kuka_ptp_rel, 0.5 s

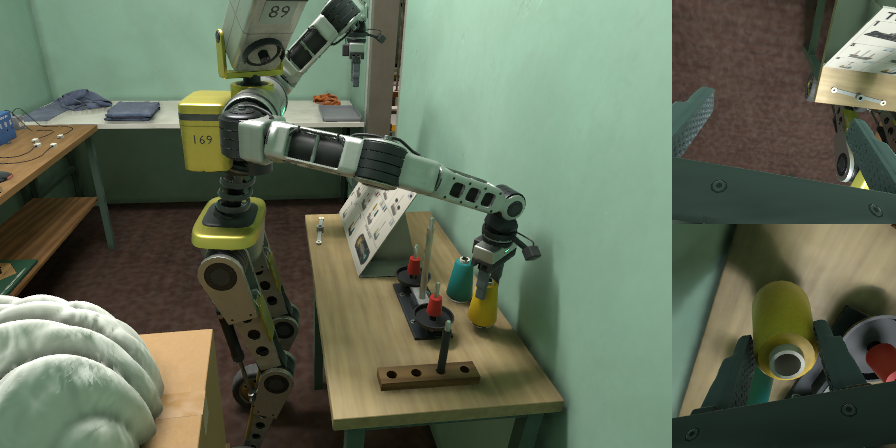R joints 89 29 -117 49 -72 69 62, 583 -292 112, 0 0 -100, -72 -70 0, 48. L joints 137 -12 99 98 -136 -86 -81, 314 463 436, 0 0 -100, 0 -100 0, 110. Torso joints 460. Base. Camera 218 -1149 689, 2 90 -44, 100 -2 2

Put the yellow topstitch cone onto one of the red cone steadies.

R: PTP_REL {A1 13.28, A2 3.28, A3 0.37, A4 17.56, A5 -0.20, A6 7.69, A7 11.79}
R: GRIP(38.1)
L: PTP_REL {A1 0.01, A2 0.02, A3 -0.02, A4 -0.13, A5 -0.03, A6 -0.10, A7 0.07}
